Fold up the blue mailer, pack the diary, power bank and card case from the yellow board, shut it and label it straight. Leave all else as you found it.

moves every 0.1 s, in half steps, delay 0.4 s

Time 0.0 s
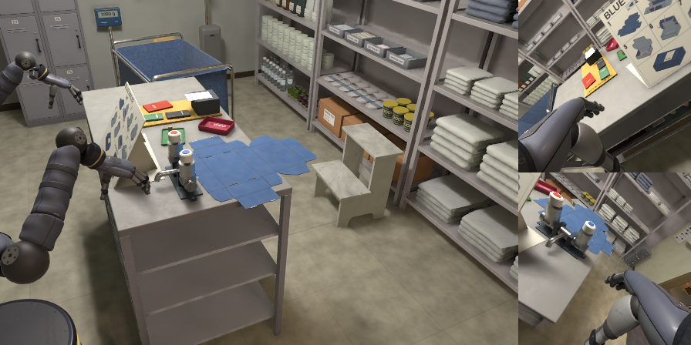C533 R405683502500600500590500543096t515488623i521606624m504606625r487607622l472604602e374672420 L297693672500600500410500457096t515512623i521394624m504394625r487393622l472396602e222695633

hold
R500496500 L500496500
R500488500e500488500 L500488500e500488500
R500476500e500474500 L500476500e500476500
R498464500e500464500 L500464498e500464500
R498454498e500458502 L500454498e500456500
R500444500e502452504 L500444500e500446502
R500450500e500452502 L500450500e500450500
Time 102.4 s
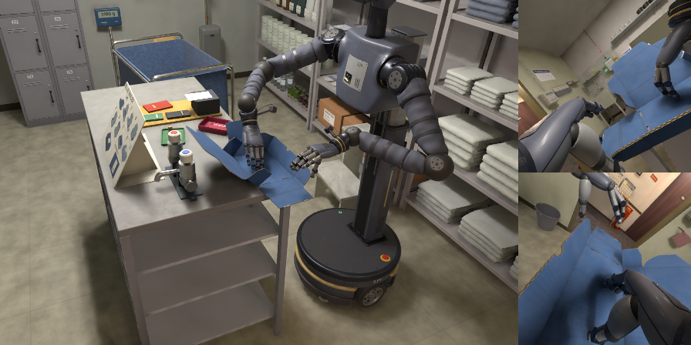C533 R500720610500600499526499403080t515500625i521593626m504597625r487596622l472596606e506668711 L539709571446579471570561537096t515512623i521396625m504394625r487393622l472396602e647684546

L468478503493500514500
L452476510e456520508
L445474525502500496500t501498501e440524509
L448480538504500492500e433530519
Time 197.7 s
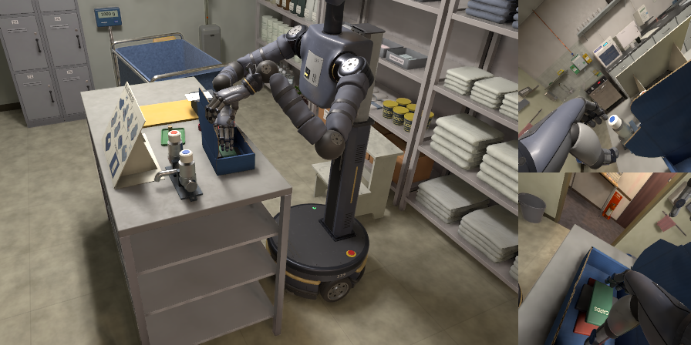C533 R473707627500600503507503400096t515488623i521605624m504605625r487606622l473601604e473674727 L468660576471595490589531532053t515487624i521420626m503419625r487419622l473417609e558667548

R500500500500500500500
hold
Re490482502
Re478456507
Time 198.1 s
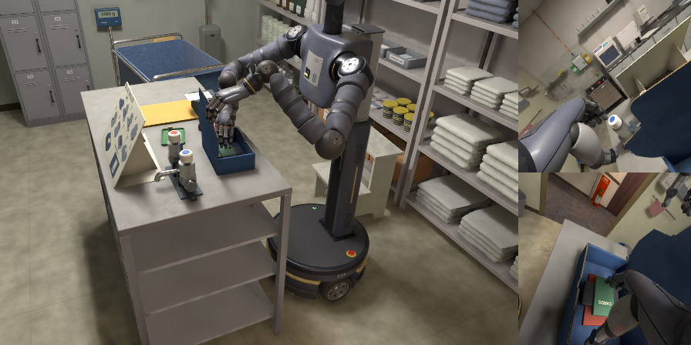C533 R474707629500600505496505400096t515488623i521605624m504605625r487606622l473601604e474674729 L468660576471595489589531532053t515487624i521420626m503419625r487419622l473417609e558667548

Re474442509
Re474434507
Re476430503
R500498500e480432501
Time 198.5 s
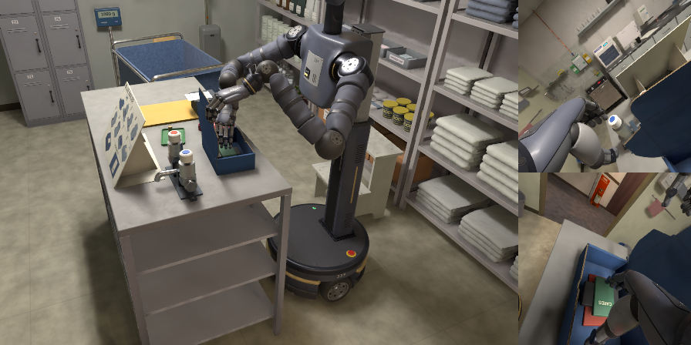C533 R474707629500600505496505400096t515488623i521605624m504605625r487606622l473601604e471670730 L468660576471595489589531532053t515487624i521420626m503419625r487419622l473417609e558667548

Re484436497
Re486434495
Re490446496
hold
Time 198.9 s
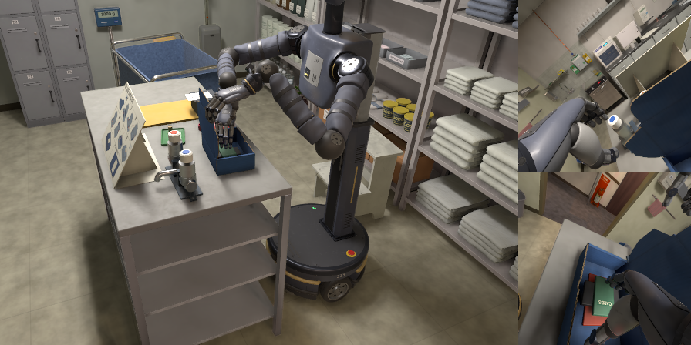C533 R474707629500600505496505400096t515488623i521605624m504605625r487606622l473601604e467656731 L468660576471595489589531532053t515487624i521420626m503419625r487419622l473417609e558667548

hold
R494508500t500503501i500497501m500498500r500499500l499498501 L481500531502500492500t500497500i500502500m501501500r500502500l500501500
R488514501t500512501i500486501m500489500r500491500l499490504 L463500564505502488500t500494500i500505500m501505500r500505500l500504500
R490520502500502500500t500513501i500485501m500487500r500489500l500488505 L460498580504502490500m500505500r500505500
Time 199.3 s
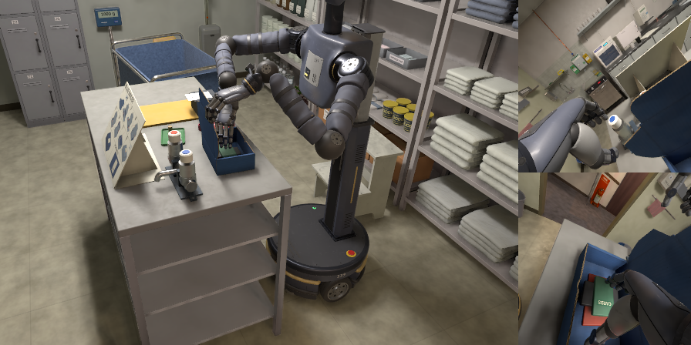C533 R474707629500600505496505400096t515488623i521605624m504605625r487606622l473601604e464646730 L468660576471595489589531532053t515487624i521420626m503419625r487419622l473417609e558667548

R494524504t500512500i500488500m500488500r500489500l500495502 L468500578t500495500i500505500m500505500r500505500l500504500
R500524502t500510500i500496500m500489500r500489500l500498500 L475498573t500501500i500501500m499500500r500504500l500505500
R502522500t500506500i500495500m500494501r500490500 L479498565t501491499i500506499m500502500
R502522502t500504500m500495501r500496500 L486500541t500498500i500502500m500503500l500502500
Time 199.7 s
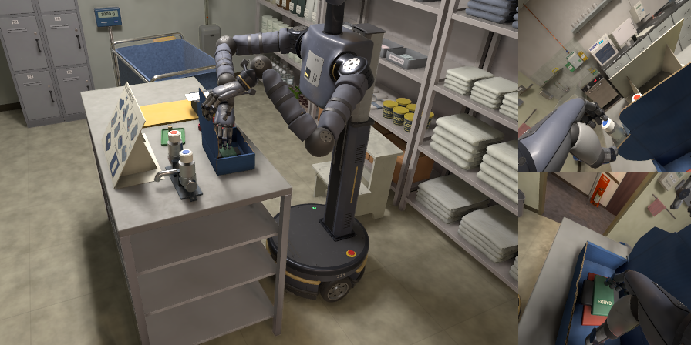C533 R472709629500600505496505400082t515498625i521593626m504596625r488599622l473590609e465647730 L463660586477597492591525532044t515483624i521424626m504423625r487423622l473420609e546667554

Rt500503500i501499500m500500501r500497500 Lt501490498i500506499
Rt500508500i501496500m500498500 Lt499502500i500499500
Rt501515499i500492500m500496500
Rt501517498i500490500m500495500
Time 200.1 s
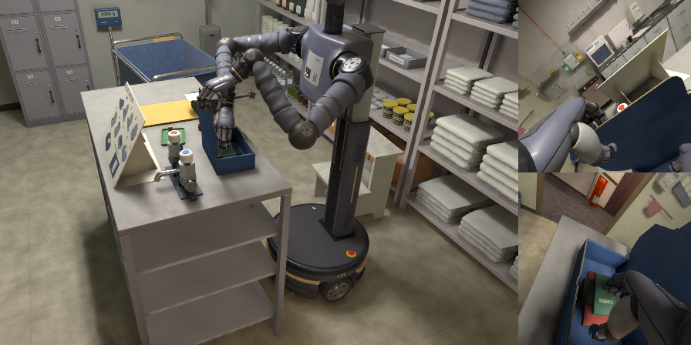C533 R472711629499600503495502400066t515507624i520587625m504589625r488587622l474585610e465649730 L459660600477597492591525532035t516477624i521429625m504426625r487427622l473425609e535666562

R500520508t500494500i501499501m500498501
Rm500498501 L496502500
L494502500
hold
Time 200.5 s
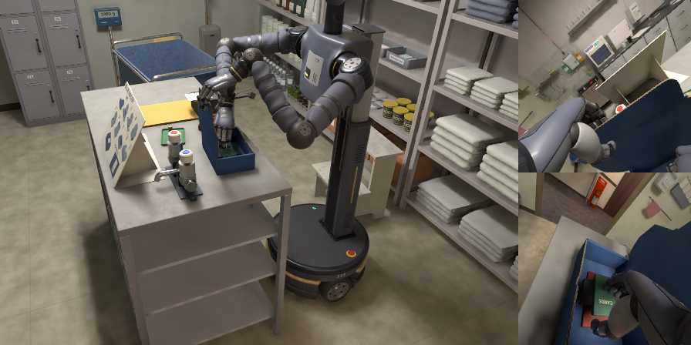C533 R472711628499600502495502400051t516520624i520586625m504587625r488586622l474585610e465649730 L459660599477597492591525532035t515478624i521428625m504428625r487427622l473425609e535666562

hold
Ri501498500
hold
Lt500496500i500504500m500505500r500505500l500504500
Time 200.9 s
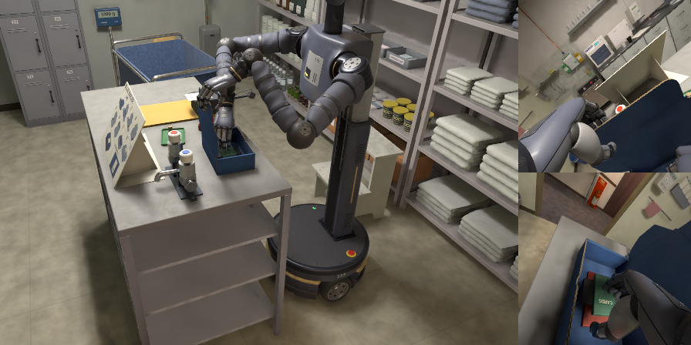C533 R472711629499600502495502400063t515509624i521587625m504587625r488586622l474585610e465649730 L458660600477597492591525532036t515479624i521428625m504428625r487427622l473425609e535666562

Ri501497500m499498501
Rm499497501 Lr500505500l500504500
Lt500497500i500504500m500505500r500505500l500504500
Lt500497500i500504500r500505500l500505500
Ri501498501 Lm500505500r500505500
Lt500497500i500504500m500505500r500506500l500505500
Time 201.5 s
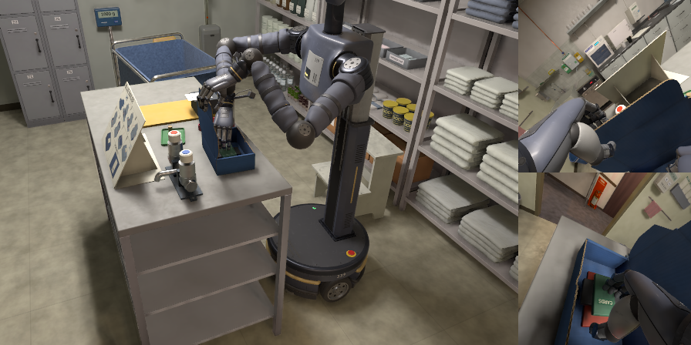C533 R472711629499600502495502400063t515508624i521586625m504586625r488586622l474585610e465649730 L458660600477597492591525532029t515476624i521431625m504432625r487431622l473428609e535666562

Lt500497500i500504500m500505500r500505500l500505500
Lt500497500i500504500m500505500r500506500l500505500
Rm500498501 Lt500497500i500504500m500505500r500506500l500505500
Lt500496500i500504500m500505500r500506500l500505500
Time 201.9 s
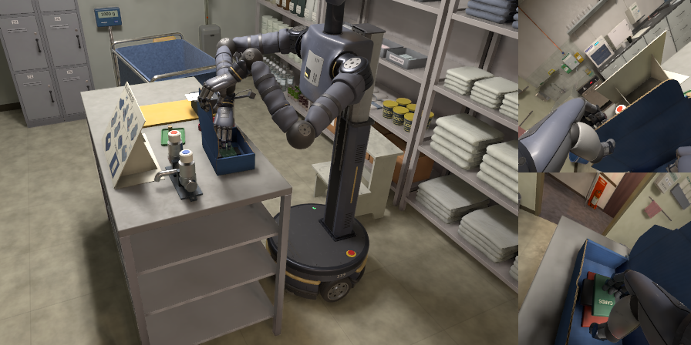C533 R472711629499600502495502400062t515508624i521585625m504586625r488586622l474585610e465649730 L458660600477597492591525532022t515473624i521435625m504437625r487437622l473433609e535666562

Li500504500m500505500r500506500l500505500
Lt500496500i500504500m500505500l500505500
Lt500496500i500504500m500504500l500505500
Rm501498501 Lt500496500i500505500l500504500
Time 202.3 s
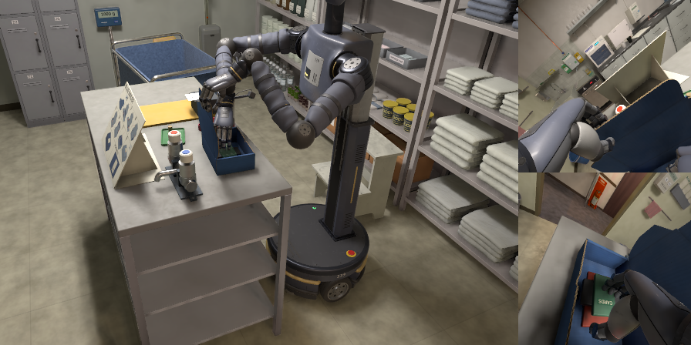C533 R472711629499600502495502400062t515508624i521585626m504585625r488586622l474585610e465649730 L458660600477597492591525532013t515469624i521440625m504443625r487444622l473439609e535666562

Ri500498500 Lt500500501i500505500
Lt500499500i500501500r500502499l500504500
Lt501485495i500505497m500504498r501503499l500504500
Ri500499500 Lt503472488i499512494m501508496r501505498
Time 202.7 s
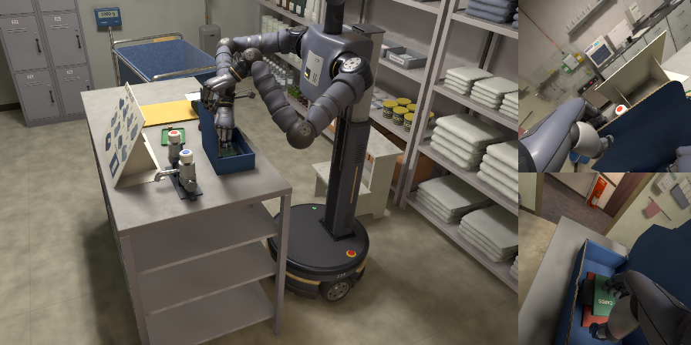C533 R472711629499600502495502400062t515508624i521585626m504585625r488586622l474585610e465649730 L458660600477597492591525532004t515465624i521445625m504449625r487448622l473445609e535666562

Rm500499501 Lt505464481i499516491m501511494r501506497
L500500500498500504500t505467482r501507497
L504500502497500512500t504467483i499516492m501512494
L510502504493498520500
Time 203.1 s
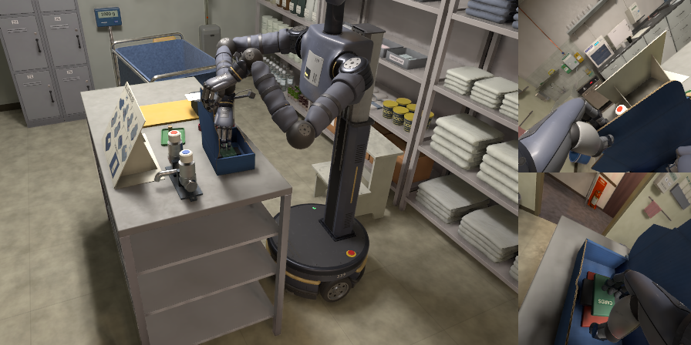C533 R472711629499600502495502400062t515508624i522585626m504585625r488586622l474585610e465649730 L458660600477597492591525532000t515463624i521449624m504449625r487449622l473450610e535666562

Ri499499500 L514504505489498531500l500501500
L514506507488500535500m498512493e541524482
L514508507488500535500
L514510505490500535500r502508496
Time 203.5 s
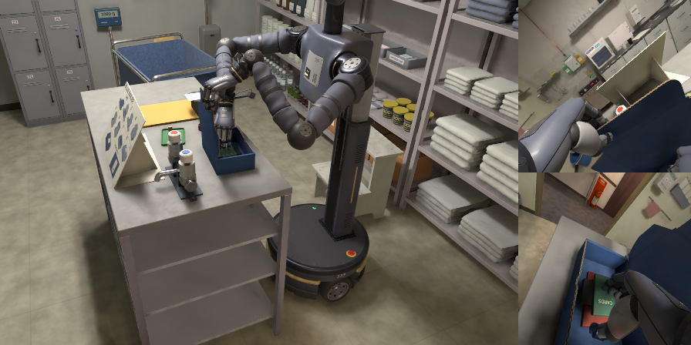C533 R472711629499600502495502400062t515508624i522585626m504585625r488586622l474585610e465649730 L459660600471595490590530531000t516461623i522449624m506449626r487449622l473450609e538668561

L514512505490500535500
Rm501499501 L514516505488498535500
L512520505488498535500
L510524504488498535500e550532498
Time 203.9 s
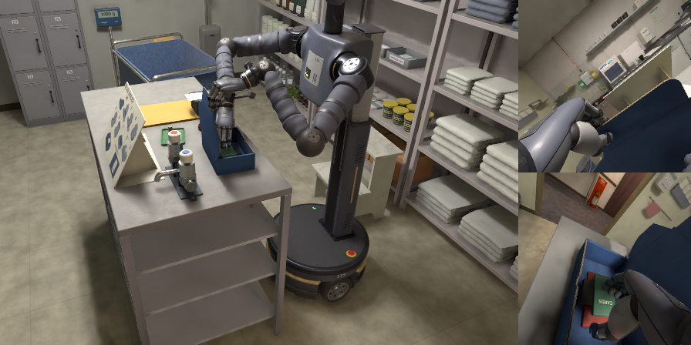C533 R472711629499600502495502400062t515508624i521585625m504585625r488586622l474585610e465649730 L462660601449584482579554528000t516462624i523449624m501450626r487448622l473451610e547674557

L510528504488498535500e552534498
L508534504488498537500i496518491m503513492e552536504
Ri499498499 L506538502488500537500
L504542502488500535500t504469484m502514492r501509495
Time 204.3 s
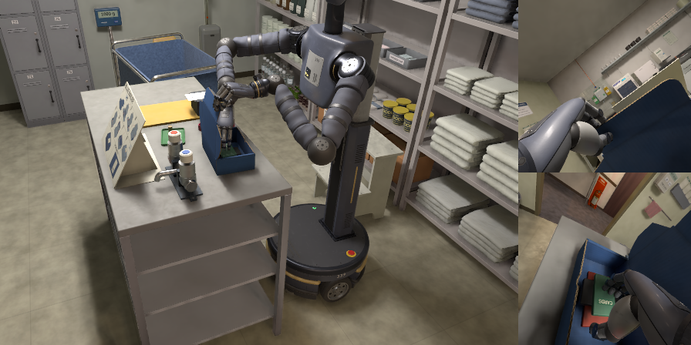C533 R472711629499600502495502400062t515508624i521586625m504586625r488586622l474585610e465649730 L465661602429566475562575522000t516461623i523449624m502450626r488448623l473451610e557681556

L502544500490498535500
L500546500490498535500
Ri501501501 L498544500488498535500e517522513
L496542498488500535500e505516512
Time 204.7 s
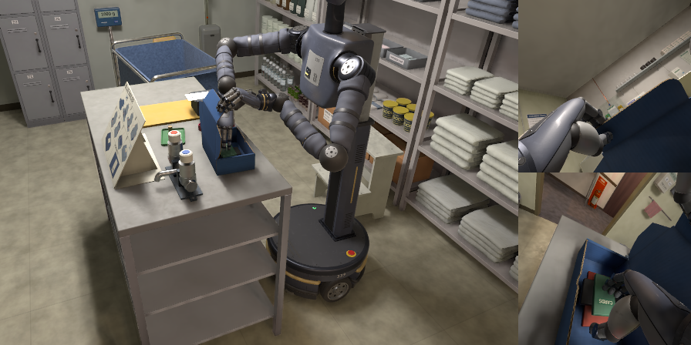C533 R472711629499600502495502400062t515508624i521585625m504586625r488586622l474585610e465649730 L468664603414541470539591513000t516460623i521448625m507448626r488447623l473451610e567687557

Ri501502501m501498502 L494540496490500535500e497516516
L494528498497500516500
L496504498505500488500i499517491r501507497
Ri501503500 L498490498511500473500
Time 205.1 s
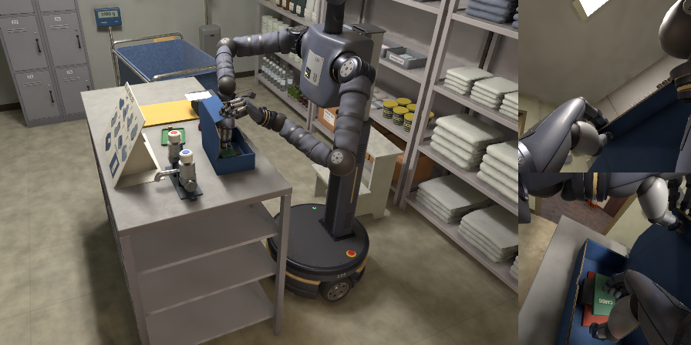C533 R472711629499600502495502400062t515508624i520584625m504586625r488586622l474585610e465649730 L469669603407514467513599504000t516460623i521449624m506449626r488448622l473451610e571691560

L498488500511500473500
L496494498507498482500
Ri500503500m500498501 L494500498504498490500
hold
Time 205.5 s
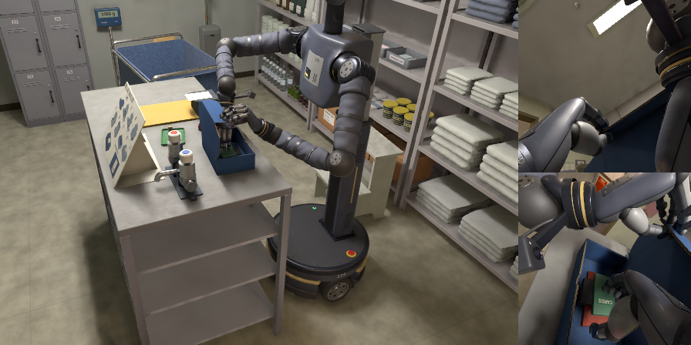C533 R472711629499600502495502400062t515508624i521584625m505586625r488586622l474585610e465649730 L470671604406508467508600502000t516461624i520450624m506449626r488449621l473451610e572692560

hold
hold
L512494497505500488500t502483493i500508496m499507496r500503499
L530486495509500480500t501500500i500501500m500501500r500501500
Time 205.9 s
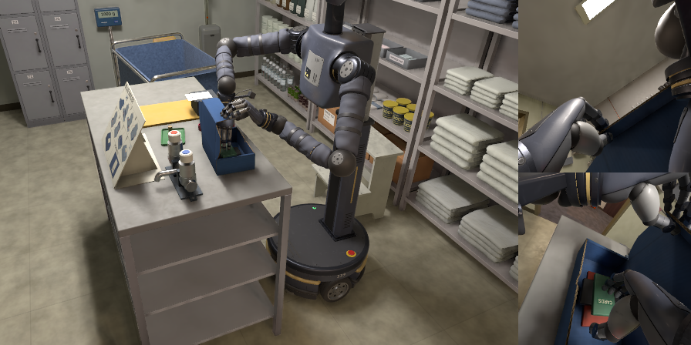C533 R472711629499600502495502400062t515508624i521585625m504586625r488586622l474585610e465649730 L470669604407519467518598506000t516462624i520450624m506449625r488449621l473451610e572691560

L535488476509498480500t500501500i500498500m500498500r500498500l500498500
L530494451507498484500t499502500i500497500m501497500r500497500l500497500
L532500422505498486500t498503500i500496500m501496500r500496500l499495500e560438445
Rm500497501 L536504406505500486500t499507500i500492501m501488501r500492499l500490500e579416438
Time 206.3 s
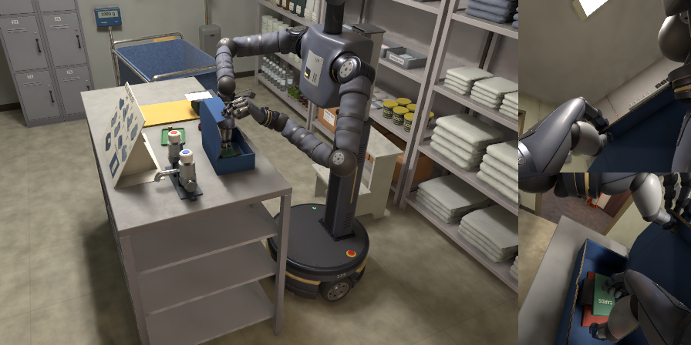C533 R472711629499600502495502400063t515508624i521586625m504586625r488586622l474585610e465649730 L473668604409527469525596508000t517463624i521449624m506449626r487449622l473451610e574690558

Ri499501500m500497501 L532506408507502486500t499515500i500481500m499481500r500481500l499478500e583404442
L524506421509506484500t500521500i500479500m498480499r500478500l500473500
L511506443515512479500t500522500i500476500m498481499r500476501l500474500
L502510466519516475500m499485499r500484500l500483500
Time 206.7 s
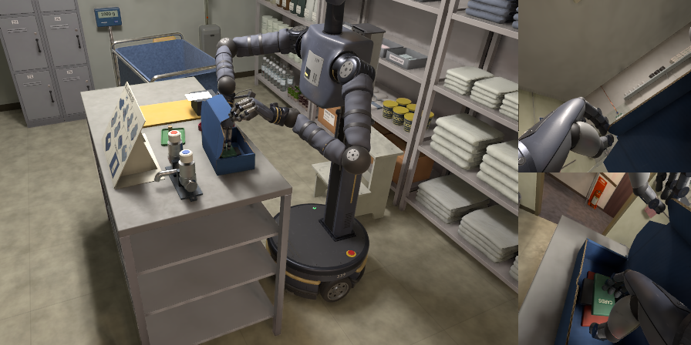C533 R472711629499600502495502400062t515508624i521586625m504586625r488586622l474585610e465649731 L481667590413538469536593513008t516467624i521444625m507443626r487445621l472446609e586678548

L497510478521518473500m499490500r500490500l501492499
L495510478521520473500t500502500l501497499
L495510476523520475500
Ri500502501 L495512476523520473500
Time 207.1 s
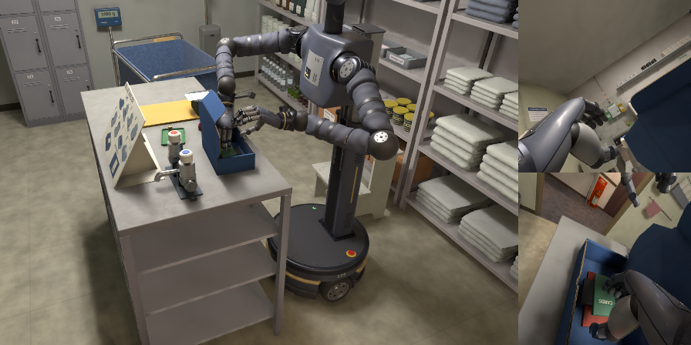C533 R472711629499600502495502400062t515508624i521585625m504586625r488586622l474585610e465649730 L485669578417553481550585518056t515490624i521417625m505419625r487418622l472415610e599659540

L495512478523518473500
L495510478521518475500
Ri500502500 L495510480519518477500
Rm500497501 L495510480519516479500
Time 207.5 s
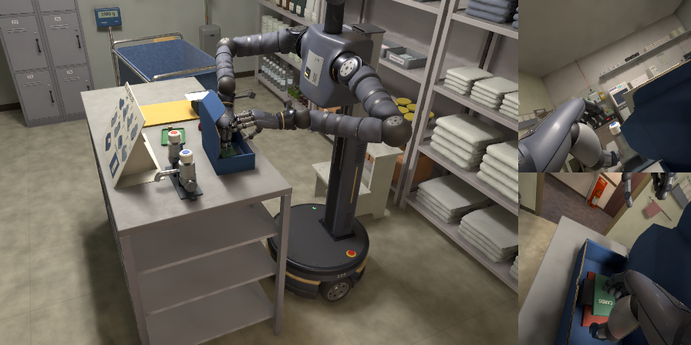C533 R472711629499600502496502400062t515508624i521585625m504586625r488586622l474585610e465649730 L484672574428570503568570522062t515492624i521415625m504415625r487414622l473412609e605647538

L495510482517514479500
L495508484515512481500
Rl499503499 L495508486515512483500
L495510486515512483500
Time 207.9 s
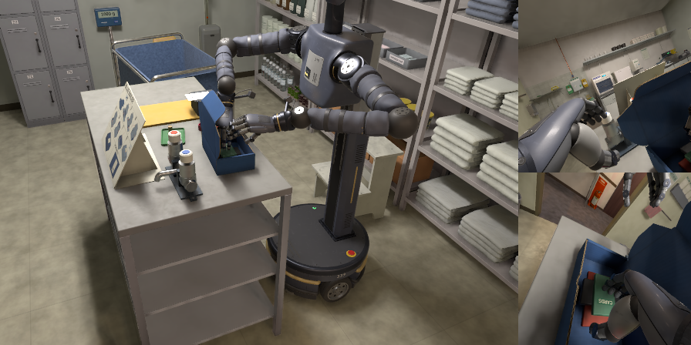C533 R472711629499600502495502400062t515508624i521585626m504586625r488586622l474585610e465649731 L484674571443579522582554521062t515492624i521415625m504414625r487414622l473412609e607642538

L495512484515514481500
L493512482517516479500
Ri501502499 L491512482519518477500
Rm501498501 L491514482521520477500
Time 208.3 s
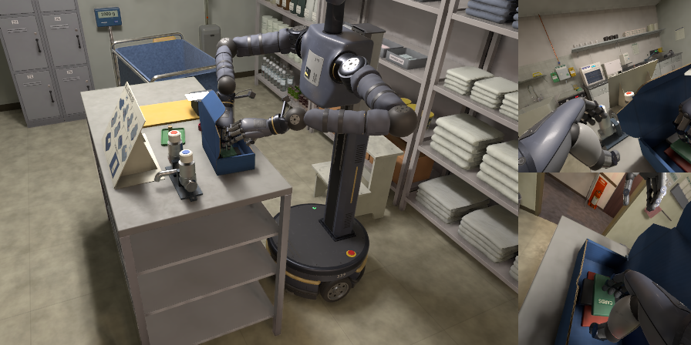C533 R472711629499600502496502400062t515508624i521585626m504586625r488586622l474585610e465649730 L484676568455582535589541519062t515492624i521415625m504414625r487414622l473412609e605641538

L477524489517516481500
L454536498511510487500
Ri499499500 L442542511
Ri499499501 L445542519
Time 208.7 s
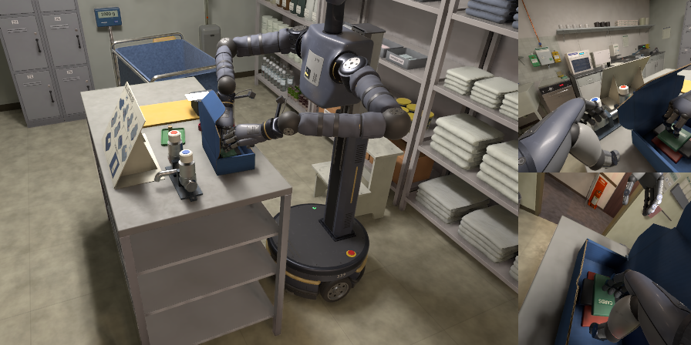C533 R472711629499600502496502400062t515508624i521586625m504585625r488586622l474585610e465649730 L484678565474582551597524511062t515492624i521415625m504414625r487414622l473412609e599644537

Ri499498501 L458536534
L470528553
Rm500499501 L496518554
Ri500498500 L532508541
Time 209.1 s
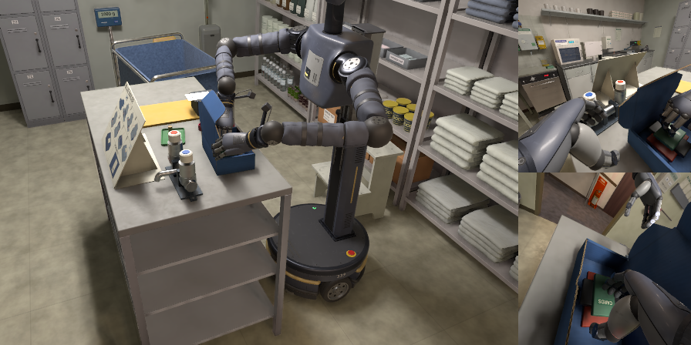C533 R472711629499600502495502400063t515508624i521587625m504585625r488586622l474585610e465649730 L474686567481581556598518507062t515492624i521415625m504414625r487414622l473412609e586651537

Rm500500501 L555506529e552474494
Ri500497500 L561510529
L552510538500498498500
L536508550498496498500
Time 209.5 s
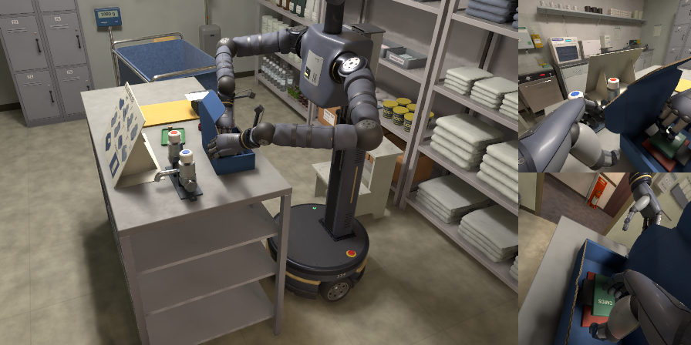C533 R472711629499600502496502400063t515508624i521587626m504585625r488586622l474585610e465649730 L474690577481581556598518508062t515492624i521415625m504414625r487414622l473412609e585652537

L517504557494492498500i501505501
Ri500497500m500501501 L499498558490486496500
L489494557490482496500i502505501
L475490555488480497500i502505500
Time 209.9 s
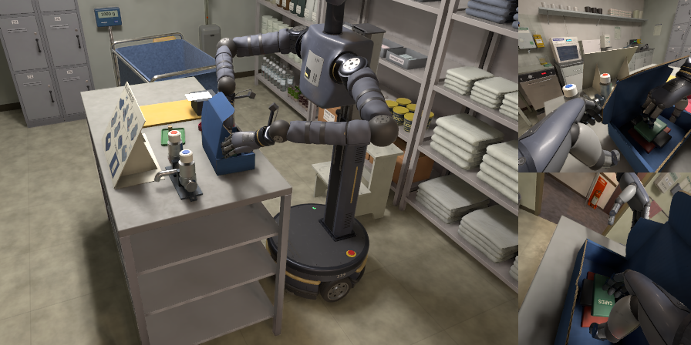C533 R472711629499600502495502400062t515508624i521586625m504584625r488586622l474585610e465649730 L485692584480581554598518510064t515492624i520411625m504414625r487414622l473412609e594647537

Ri500496500m500502501 L458488552486476497500
L467490526492486498500
Rm500502502 L505500482504510502500
L532506448512524503500i501498500
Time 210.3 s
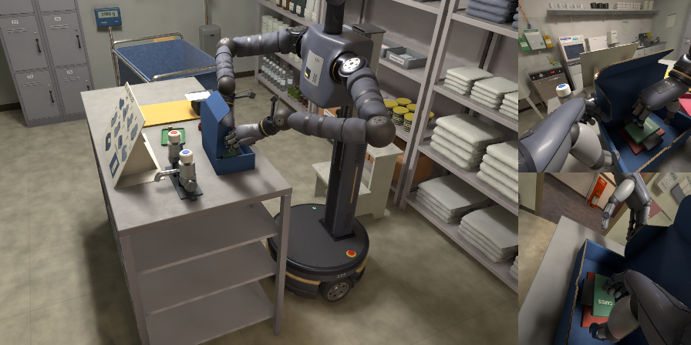C533 R472711629499600502495502400062t515508624i521586625m504585625r488586622l474585610e465649730 L484691595475586545596517521062t515492624i521416626m504414625r487414622l473412609e588651537

Ri500495501 L535506438514522503500
L525504439512518503500i500497500
L515504443510514502500
Ri500498500 L512502447508512502500
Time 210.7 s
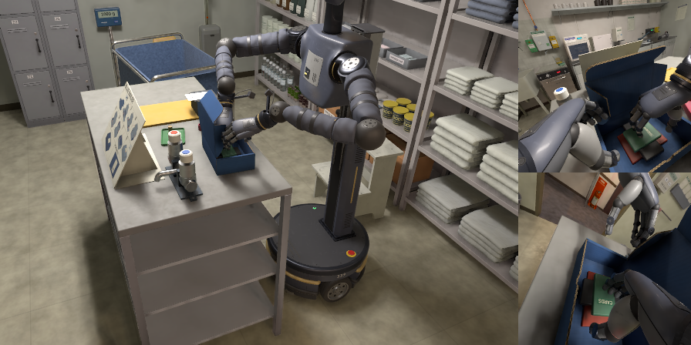C533 R472711629499600502495502400062t515508624i521585625m504586625r488586622l474585610e465649730 L484691594476586546597517519061t515492624i522418625m504414625r487414622l473412609e589650537

R500522506i500498500m500502501 L508502466i499499500
Ri500498500 L503502486502504500500
Ri500499500
hold
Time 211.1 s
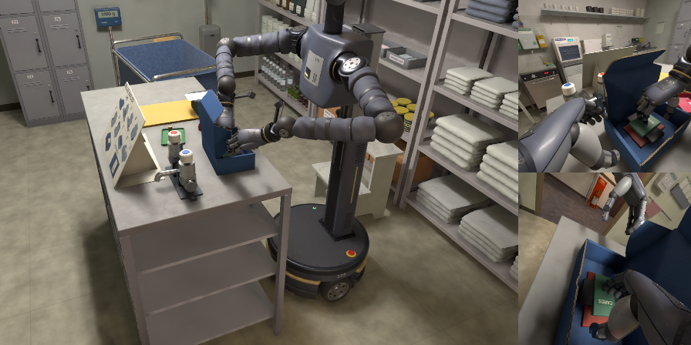C533 R472711629499600502495502400062t515508624i521584626m504585626r488586622l474585610e465649730 L489691582480581555598518509062t515492624i522415625m504414625r487414622l473412609e598645537

hold
Ri500499500m500502501
R500512506 L498502504496500500500t500492500i500508500m500508500r500508500l500508500
R500492506 L497502516488502501500t500487500i500512500m500512500r500512500l500513500
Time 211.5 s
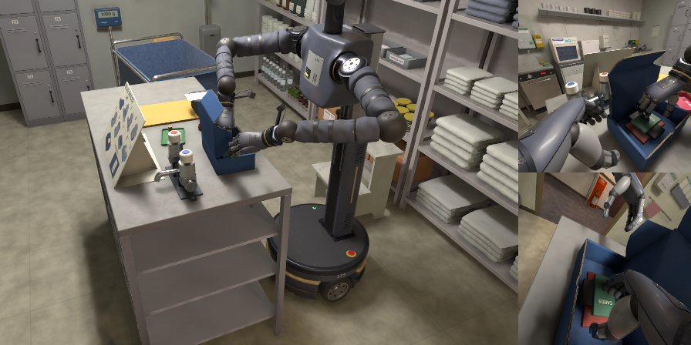C533 R472711629499600502495502400062t515508624i521584626m504585625r488586622l474585610e465649730 L489691581481581556598518508062t515492624i521414625m504414625r487414622l473412609e599645537

R505462514i500499500m500502501 L495504528480504503500i500512500m500512500r500512500l500512500
R515428525i500501500 L498504540474504505500t500490500i500512500m500512500r500512500l500511500
R520420539500502498500m500498499e500454540 L500504548470504505500t500491500i500512500m500512500r500512500l500512500
R508436548494510494500e507468558 L500502548468504505500t500491500i500512500m500513500r500512500l500512500
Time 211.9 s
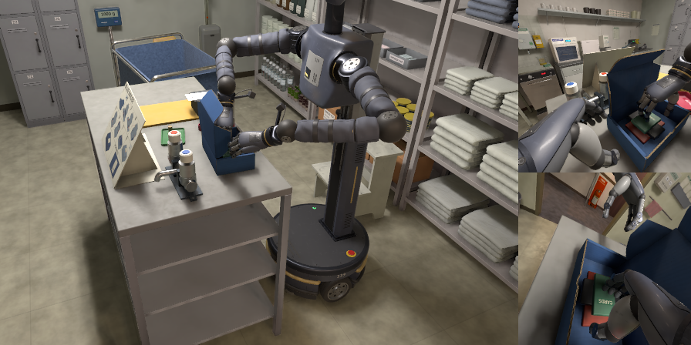C533 R472710629500600504495504400062t515508624i521584626m504587626r488586622l474585610e465648730 L489691582481583553598518507050t515486624i521421625m504421626r487420622l473419609e598645537

R487458555490518492500i500501500e513486575 L496504544468502505500t500490500i500511500m500511500r500511500l500511500e464510500
R471476559485524489500l499503499e522498585 L494506544468502505500t500490500i500506500m500506500r500506500l500505500
R463484562483528489500 L492506544472504505500t500498499i500502499m500502499r500504500l500503500
R463488564483528489500 L490506543476502505500t501488496i500508497m500505498
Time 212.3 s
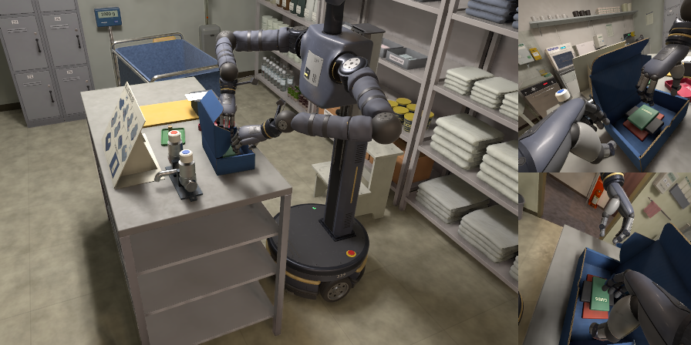C533 R475696637501600503492503400062t515508624i521585626m504586625r488586622l473586610e465641739 L489692590479591535597522499023t515474624i521436626m504436626r487435622l472434609e594646537

R465488564483528489500 L486508541482502505500t500498500i500501500m500501500
R465490564483528487500 L482510541488502503500t501488497i500506499m500503499
R463490560481528487500 L478512541t502480491i499510496m500505497
R459490556481530487500 L472512541498500500500t499503502i500498501m500499501
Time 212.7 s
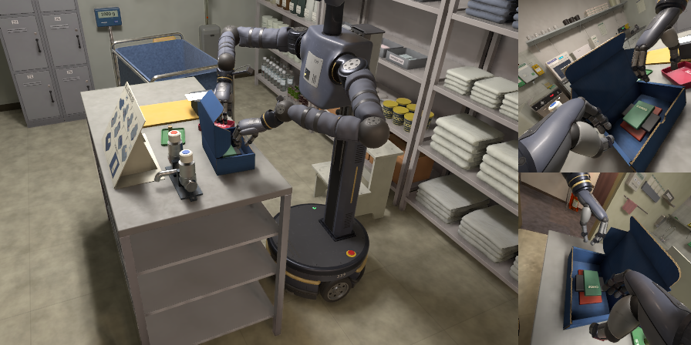C533 R468692649508599490473492404062t515508624i521585626m504586625r488586622l473585610e471641758 L487694599476596516597525493008t516465623i521443624m504443625r487442622l472440609e584651537

R460492548481530485500 L470514541t499505502i500498501m500499501e445522519
R462496534483528483500 L472514541i500499500
R461498522483526483500 L472516537t500504501i500499500m500498500
R461500518485526483500 L471522531
